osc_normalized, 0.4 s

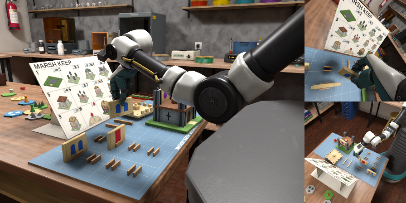R 629 -310 141, -2 -4 -100, 94 -33 0, 7, tips 15 36 124, 24 57 125, 6 59 125, -10 41 57, -22 41 52. Base. Camera 88 248 357, 57 -78 -27, -81 -59 0

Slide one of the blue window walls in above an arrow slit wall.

[-0.124, -0.264, 0.147, -0.030, 0.023, -0.443, 1.00, 0.003, -0.001, 0.006, 0.000, 0.000, 0.000, 0.004, -0.006, 0.001, -0.006, 0.010, -0.007, 0.000, 0.000, 0.000, 0.000, 0.000, 0.000]
